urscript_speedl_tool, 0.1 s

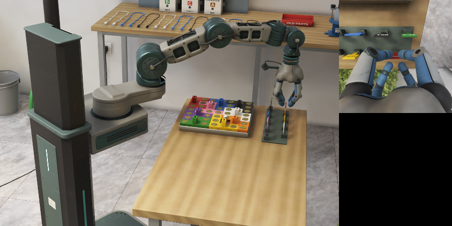R 466 871 1939, 0 100 0, 85 0 53, 26, tips 0 -22 157, 22 0 157, 0 23 157, -23 0 157. Base. Camera 1740, 0 43 90, 100 -1 0

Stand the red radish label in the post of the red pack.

speedl(in_tool([0.002, -0.001, 0.050, 0.00, 0.00, 0.00]), a=5)
rq_move(225)
set_thumb([0.000, 0.023, 0.001])
set_index([-0.020, 0.000, 0.000])
set_middle([0.000, -0.016, 0.000])
set_ring([0.015, 0.000, 0.001])
set_base([0.000, 0.000, 0.00])
